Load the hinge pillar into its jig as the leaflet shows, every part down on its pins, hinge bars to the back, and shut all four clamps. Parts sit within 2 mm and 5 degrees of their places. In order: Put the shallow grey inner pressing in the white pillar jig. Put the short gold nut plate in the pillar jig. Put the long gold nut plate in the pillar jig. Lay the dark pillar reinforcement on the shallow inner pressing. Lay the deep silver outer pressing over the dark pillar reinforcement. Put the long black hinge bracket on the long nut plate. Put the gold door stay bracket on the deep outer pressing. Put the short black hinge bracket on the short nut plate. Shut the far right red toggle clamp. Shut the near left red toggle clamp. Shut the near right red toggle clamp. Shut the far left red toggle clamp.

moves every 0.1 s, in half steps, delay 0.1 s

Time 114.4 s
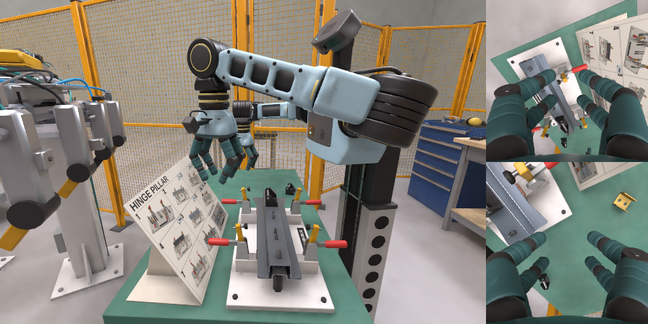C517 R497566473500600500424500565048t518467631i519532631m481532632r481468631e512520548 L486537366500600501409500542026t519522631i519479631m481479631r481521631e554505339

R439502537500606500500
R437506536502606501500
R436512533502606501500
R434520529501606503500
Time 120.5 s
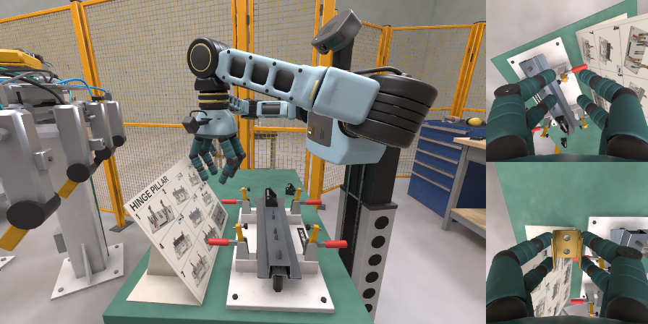C517 R476554477500600500600500494029t518478630i519523631m481522631r481477630e510516543 L485537366500600501409500542026t519522631i519479631m481479631r481521631e554505339

hold
hold
B497506500
B493516500
B487528500
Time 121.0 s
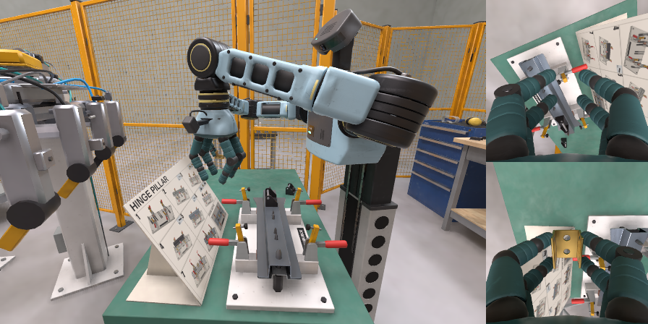C517 R476554476501600499600499494029t518478630i519523631m481522631r481477630e511516541 L486537366500600500409500542026t519522631i519479631m481479631r481521631e556505336

B482538500
B478546500
B475553501
B473558501
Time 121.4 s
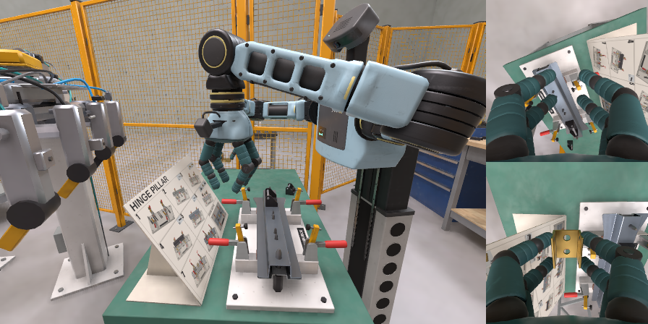C517 R486554459500600500600500494029t518478630i519523631m481522631r481477630e522516523 L496537349500600500409500542026t519522631i519479631m481479631r481521631e567505319

B472560500
B472559500
Rt500529486i500455470 B474555500
B476550500
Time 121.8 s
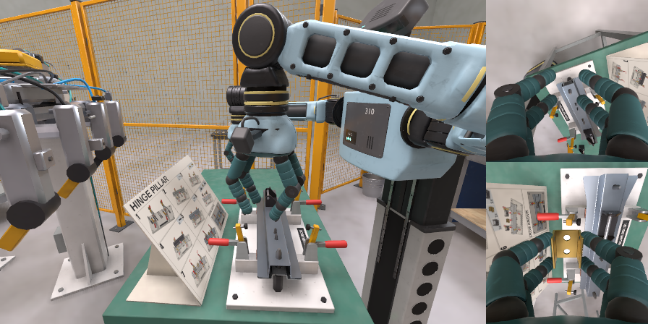C517 R502554433500600500600500494029t518478630i519523631m481522631r481477630e536516500 L513537322500600501409499542026t519522631i519479631m481479631r481521631e581505295

B480543500
B484534501
B489523501
B494512500
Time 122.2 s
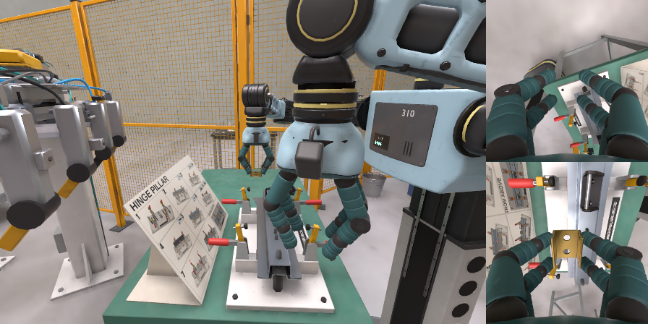C517 R511554419500600500600500494029t518478630i519523631m481522631r481477630e545517486 L521537308500600501409499542026t519522631i519479631m481479631r481521631e589505282

hold
hold
hold
hold
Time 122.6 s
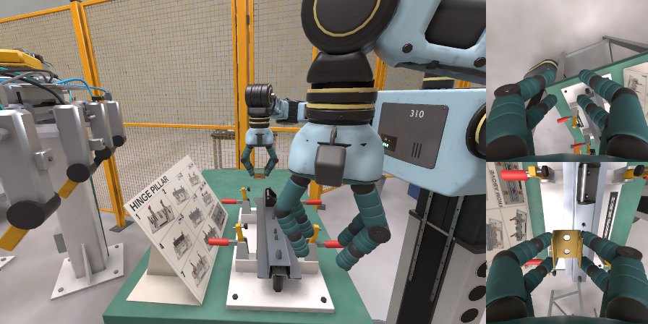C517 R511554419501600500600499494029t518478630i519523631m481522631r481477630e545517485 L521537308500600500409500542026t519522631i519479631m481479631r481521631e590505281

hold
hold
hold
hold
